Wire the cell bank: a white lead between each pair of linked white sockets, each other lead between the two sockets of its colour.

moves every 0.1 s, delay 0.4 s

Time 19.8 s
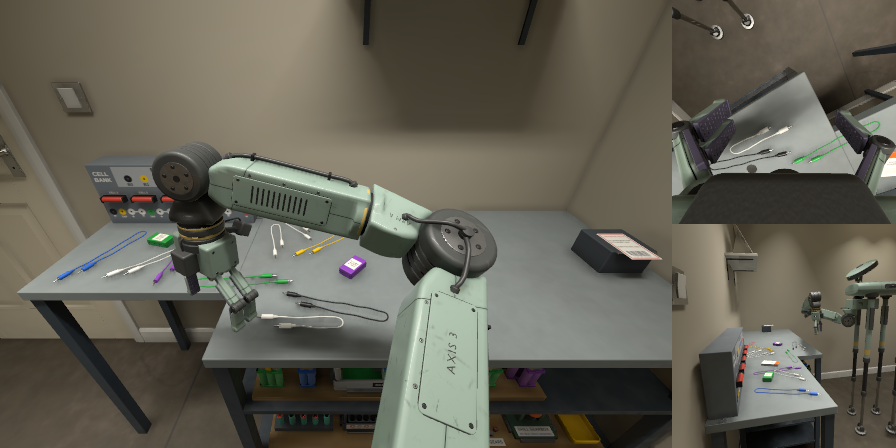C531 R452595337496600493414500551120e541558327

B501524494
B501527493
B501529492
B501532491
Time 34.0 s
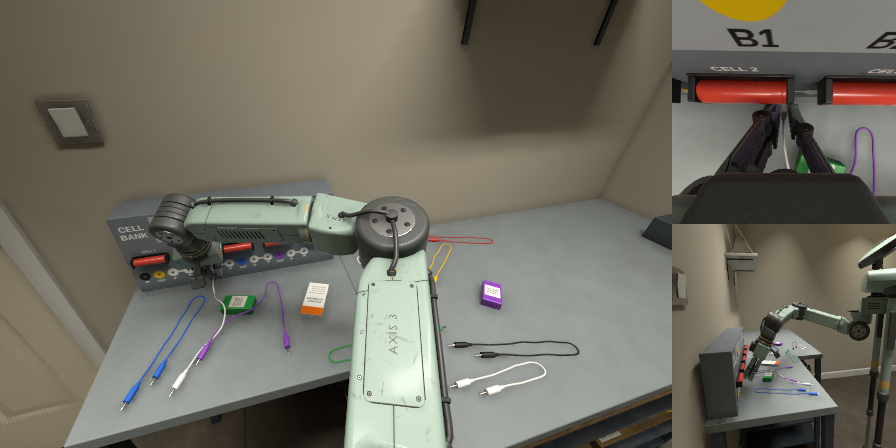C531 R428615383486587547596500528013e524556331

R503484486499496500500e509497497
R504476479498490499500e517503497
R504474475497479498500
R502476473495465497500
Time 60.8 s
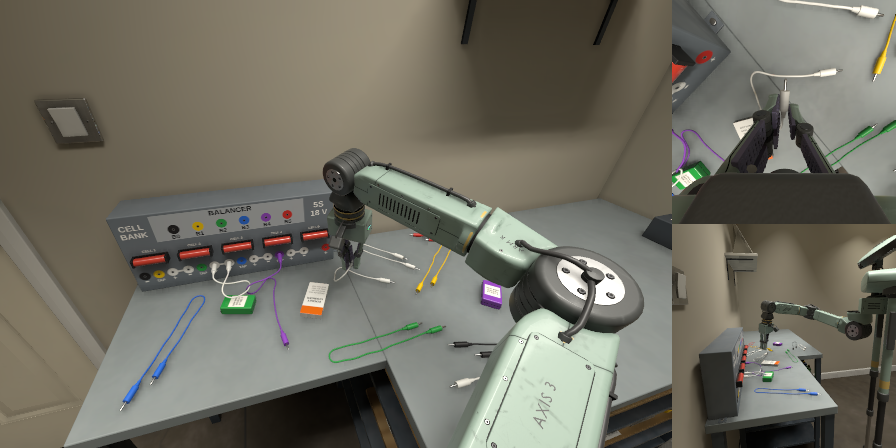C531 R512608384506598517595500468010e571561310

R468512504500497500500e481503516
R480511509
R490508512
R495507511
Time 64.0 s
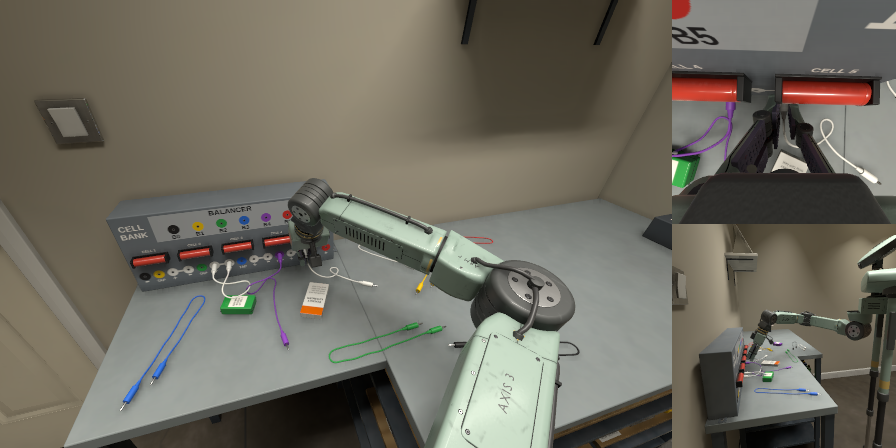C531 R484615398486588546596500530010e565572317

hold
hold
R501497497
R502492493
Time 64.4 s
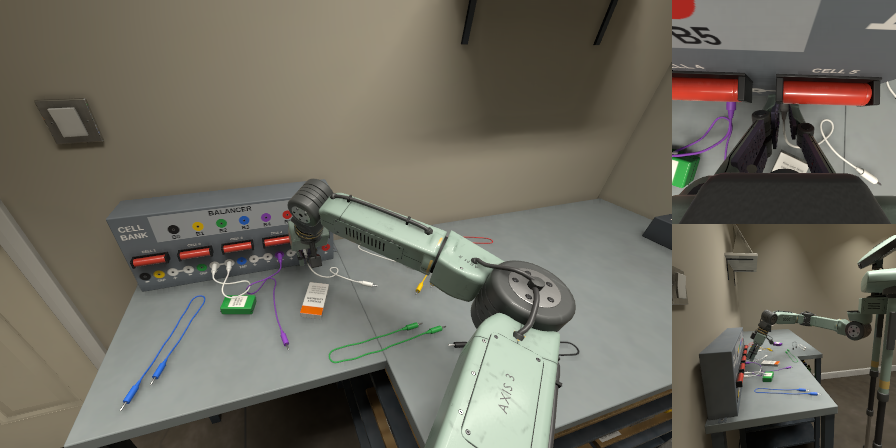C531 R483615399486587546595499530018e565572317

R505485486499503500500e506488493
R507478477498509500500e506480491
R510474468496519500500e503473491
R511476463494531500500e495469495
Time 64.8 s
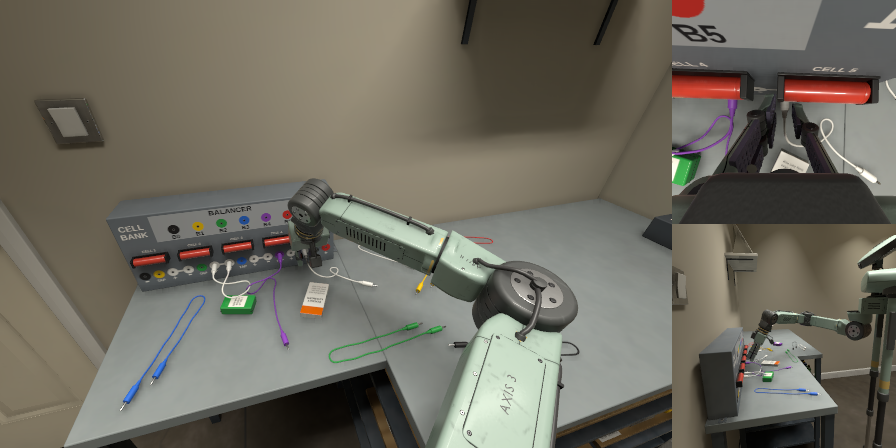C531 R484613397486587547595500530021e566572317

R514479462492540500500e490469498
R517481464491544501500e489471498
R525485473491545503500e492478497
R534490486491546504500e497486496
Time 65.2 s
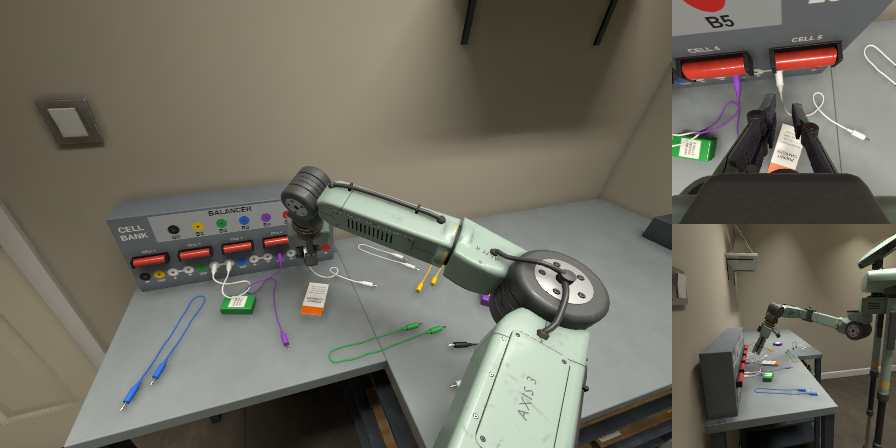C531 R487605387494589545599501511021e568565314

R541495498492544505500e503494495
R546498506493544506500e505498495
R545502511495542507500e506502496
R541505515496543508500e505505498
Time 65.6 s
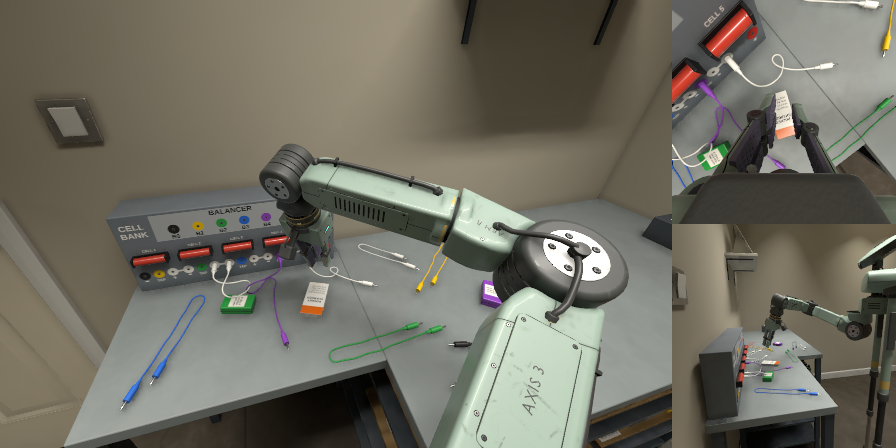C531 R496597374516594531587501450021e565553312

R529511517497543508518e501509503
R514518520499542508500e496513510
R502523519500535506500e494514511
R498523515501525504500
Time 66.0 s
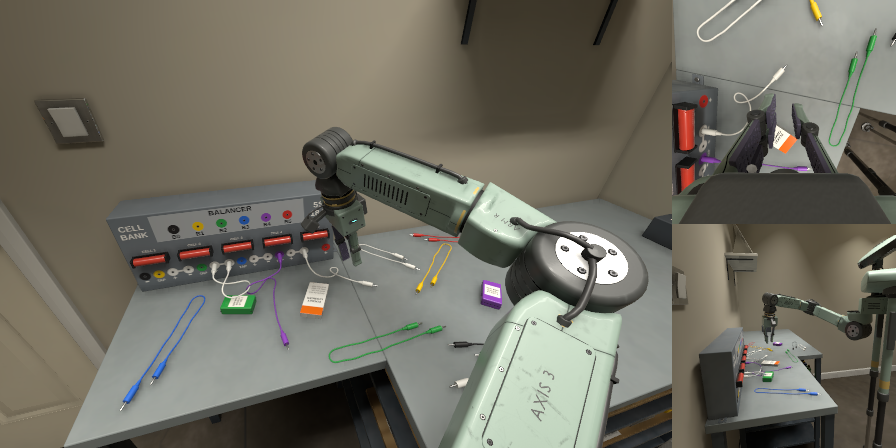C531 R517597378518598507531501405021e567553309

R498520509501514502500
R498517504501506501500
R499512501
hold
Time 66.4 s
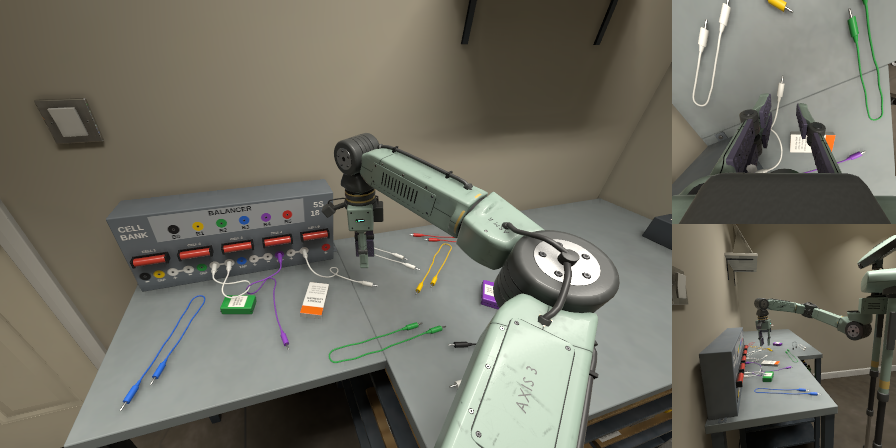C531 R520606386509600497480499402039e565558313

hold
hold
hold
R501507500500501500483
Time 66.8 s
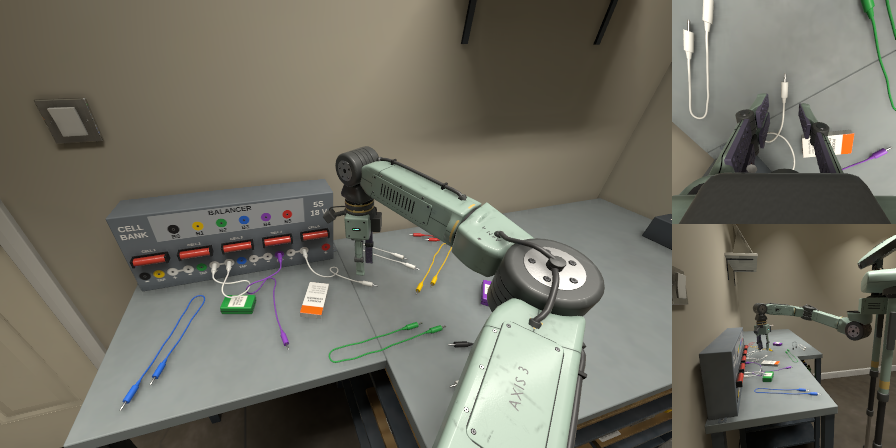C531 R520611387508600498474500403039e566561314

R501515500500502500500
R502523500500503500500
R502526500500503500500e504509499
R501524499
R500517500
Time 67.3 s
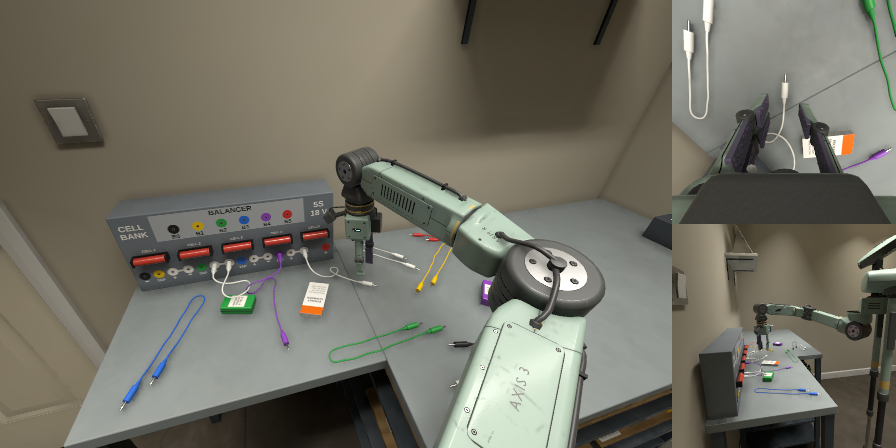C531 R520612387508600498474500403037e566562314

R500509500
hold
hold
R500500500500500500479
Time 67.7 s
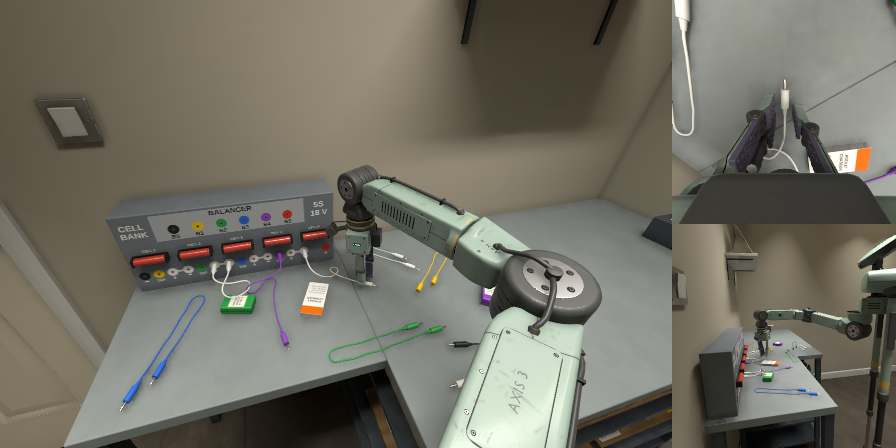C531 R521623387509600497471500404022e567567314

hold
hold
hold
hold
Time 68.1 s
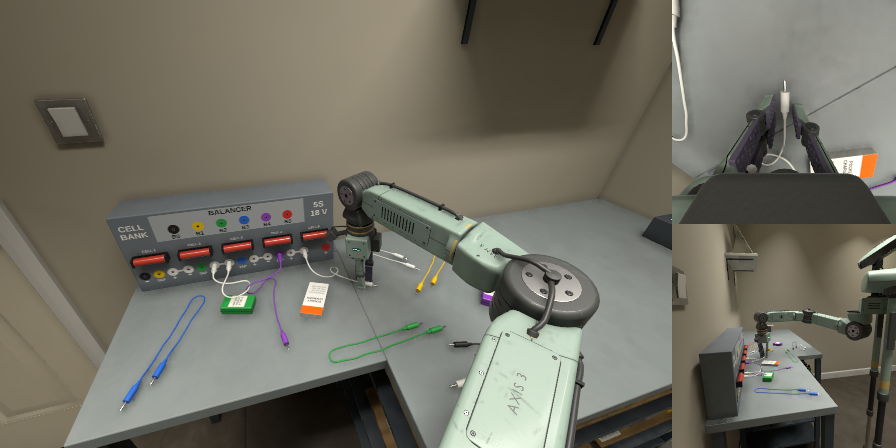C531 R521624387509600498471500404022e568567314

hold
hold
hold
hold
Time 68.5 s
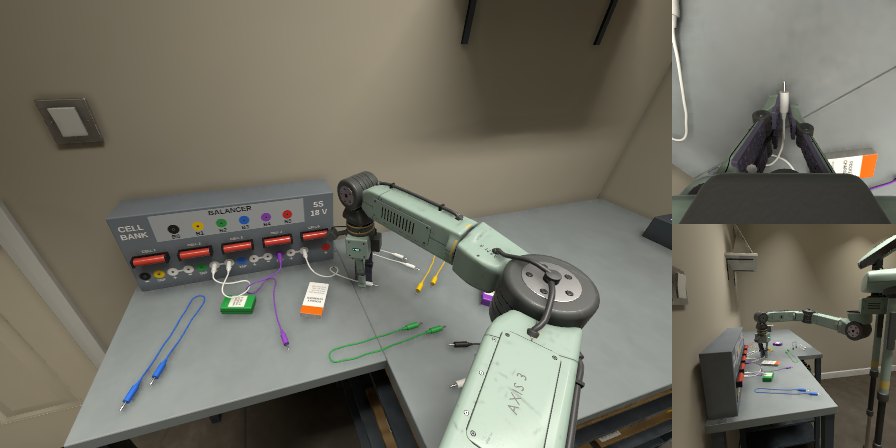C531 R521624387509600497471500404011e568567314

hold
R500493500
R500484500
R500471500
R500461500
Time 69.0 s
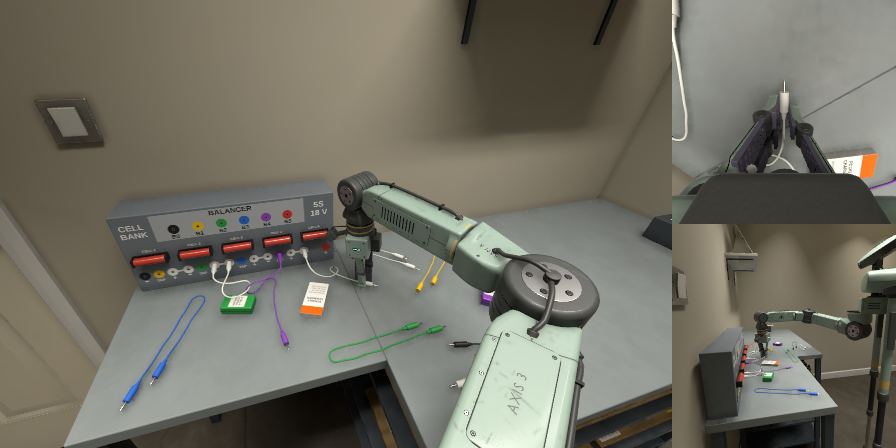C531 R521624387509600497471500404010e568567314

R498451500500498500500e492475499
R494451499500494500500e489474500
R483462498500482499500e487481503
R471480496500470498500e486490507
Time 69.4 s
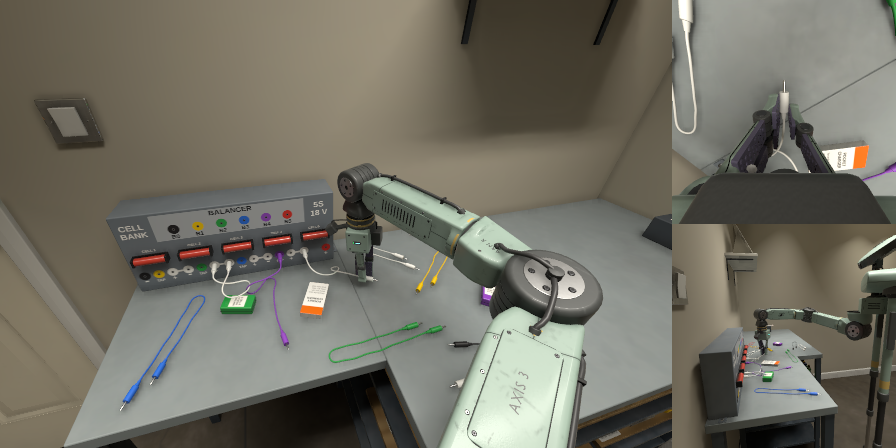C531 R521615387508600498471500404010e566562314

R462493495500461497500e485496510
R458498495500455497500e485500511
R457502495500453497500e486503511
R459505496501453498500e489504509
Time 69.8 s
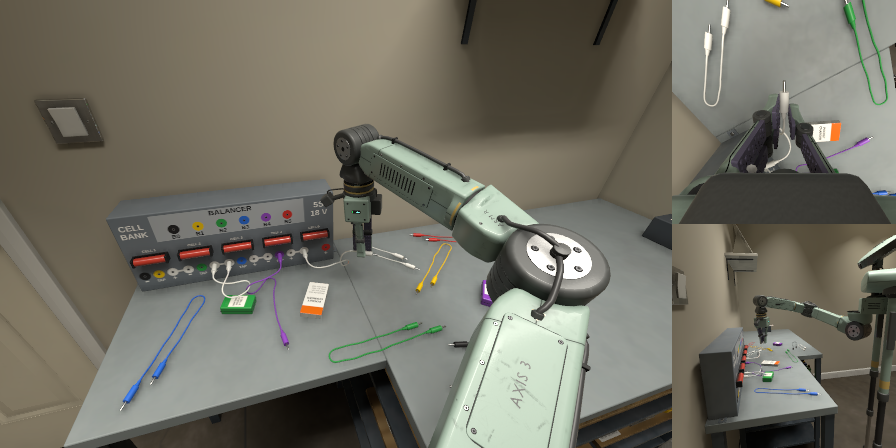C531 R516597386509600500488501401010e561554315

R464510496502452498500
R470515497502451499500
R474520497502450499500e503518504
R478523498502450499500e506519502
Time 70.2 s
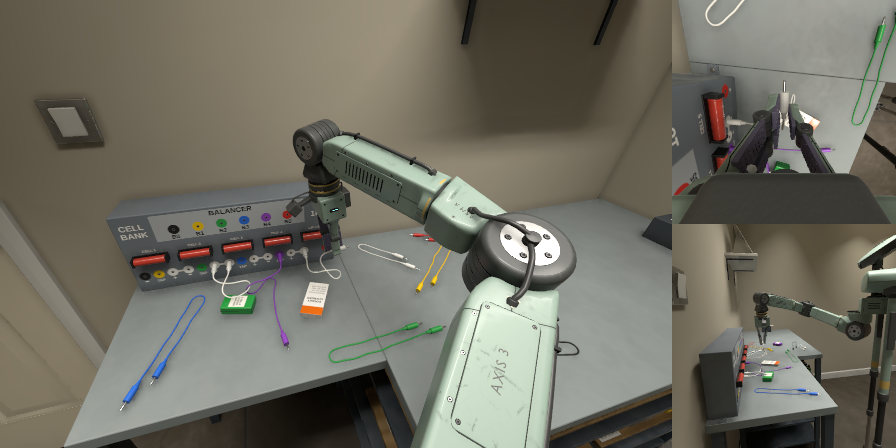C531 R498597384512599507552500415010e555555319

R481522498502454500500e507519501
R483520499502459500500e506519501
R487517505502470500500e501516503
R491514511501483500500e496511505
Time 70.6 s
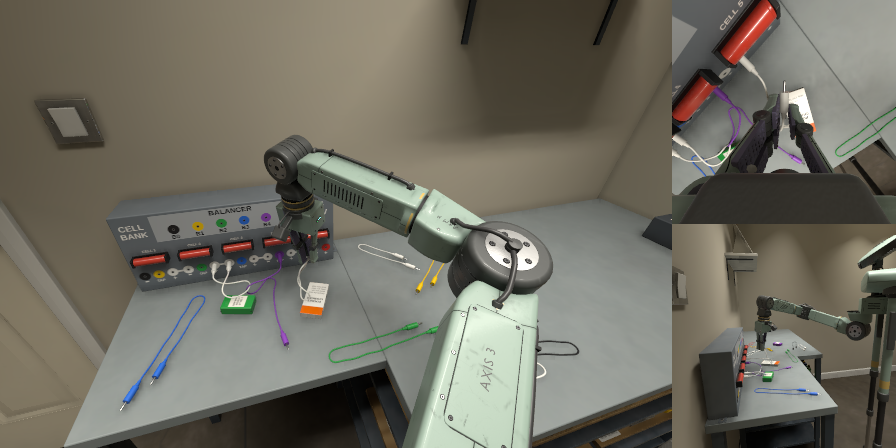C531 R485604382505598517596500471010e556562321

R493511513500492500500
R495508512
R498504507
hold
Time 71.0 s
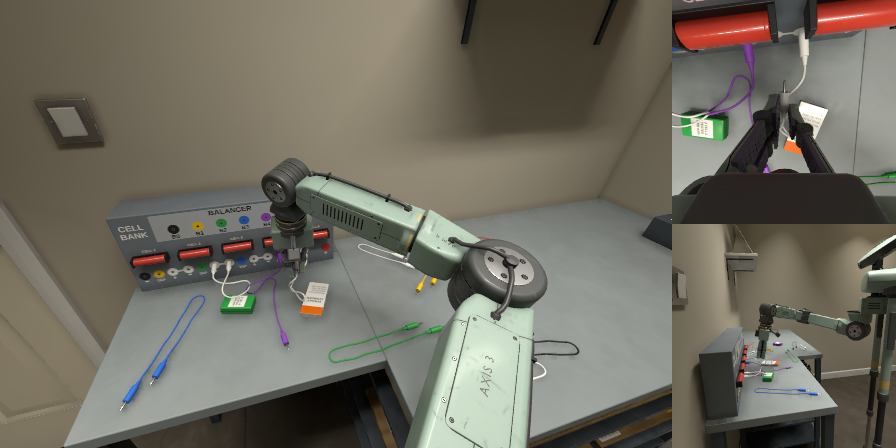C531 R479611382496598520598500520010e557567322

hold
hold
R498499510
R496499519500500501500
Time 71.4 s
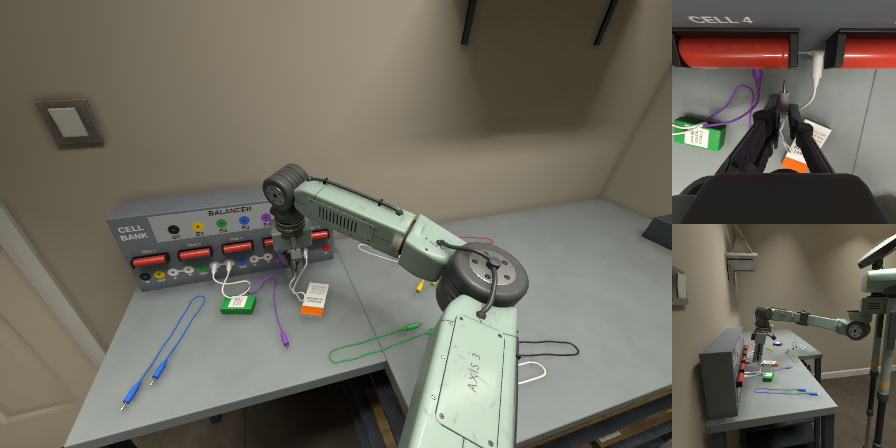C531 R477615387495598520596500527010e554570324

R495501519
R496500515502500500500
R498498510505500501500
R499497505508500502500
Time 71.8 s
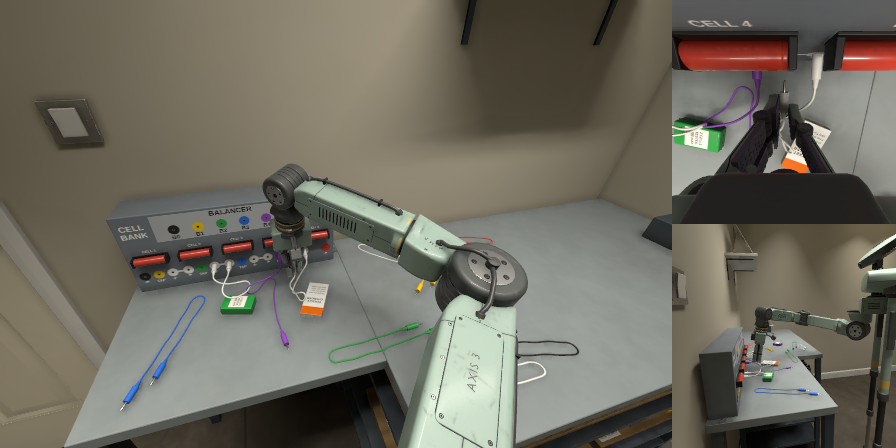C531 R477615389495598520596500527010e553570325

R500497503512500503500e518500490
R500498503515500504500
R500499502516500504500
R500499503514500504500
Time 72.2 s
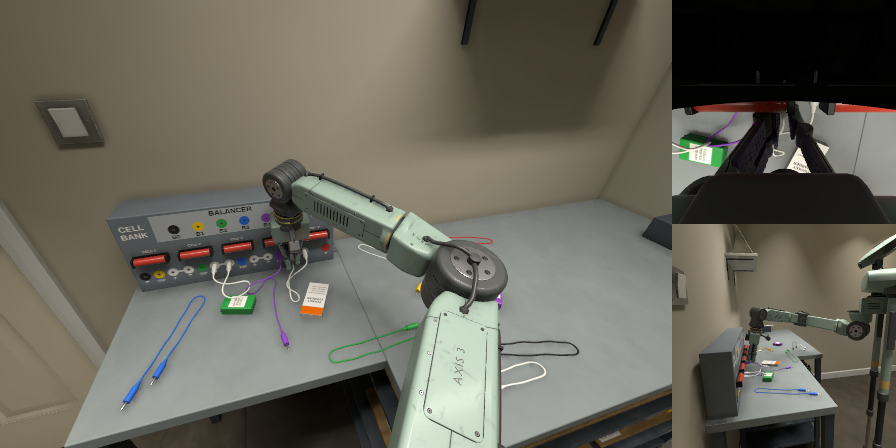C531 R475615395494597522596500527010e549571327

R499499506509500503500
R498499509505500502500
R497499510
R498501509
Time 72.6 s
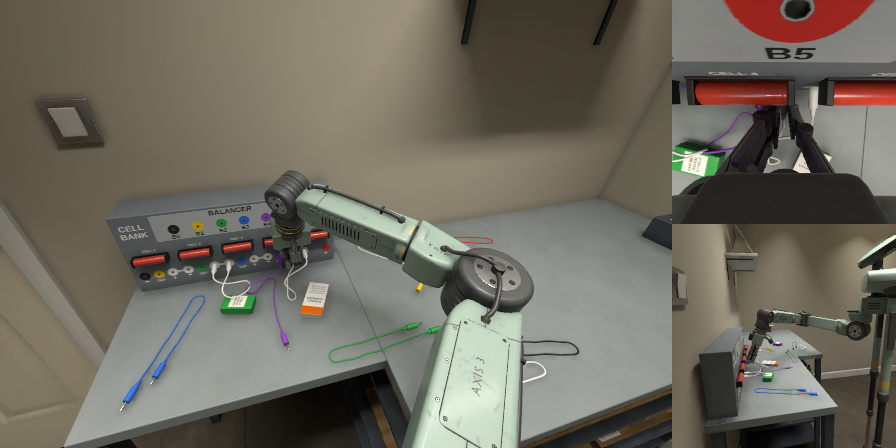C531 R475615395489591539596500527010e557572323

hold
R499500507
R500500505
R500500502
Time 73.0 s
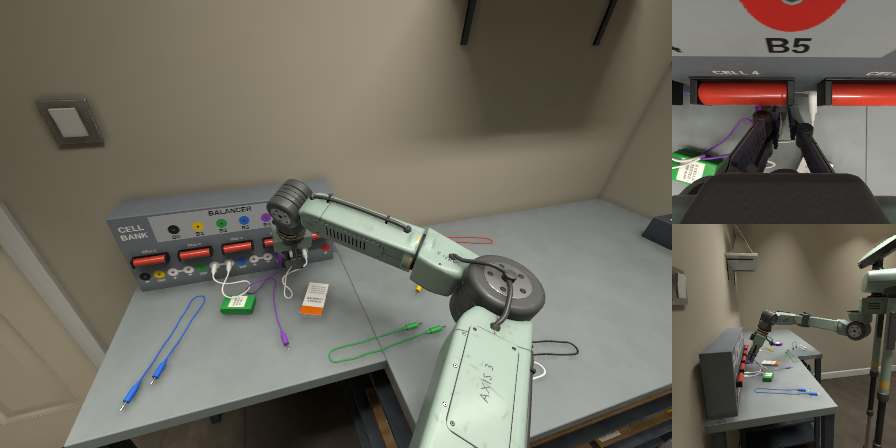C531 R475615397487588545596500528010e559573322

R500500501
hold
hold
R500500501501500500510
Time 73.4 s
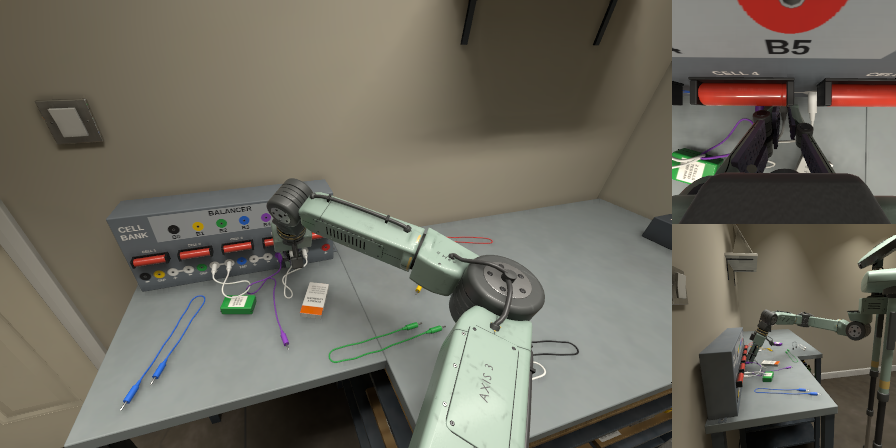C531 R475615397487588545596500528010e559573322

hold
hold
hold
R500498497
R501492493e503493497
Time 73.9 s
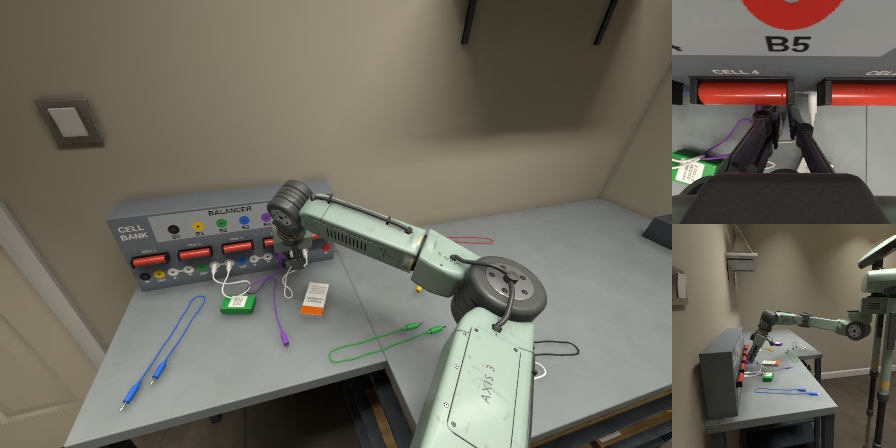C531 R475615397487587547596500528013e559574321

R507484487499503500500e507487493
R515477479498508500500e511483489
R526476475497517500500e512480487
R538478473495528500500e513479485
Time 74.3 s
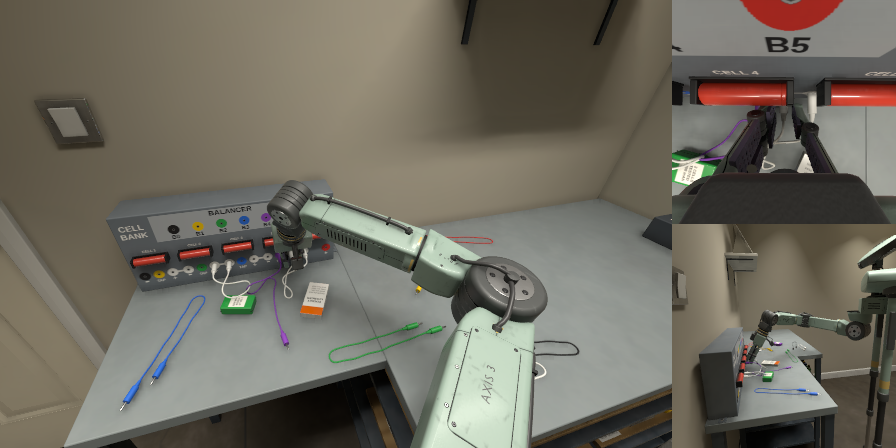C531 R475614396487587547596500528021e560574321

R546482474493535500500e511478485
R550483475492538501500e510478484
R551485480492539502500
R554488487492540503500
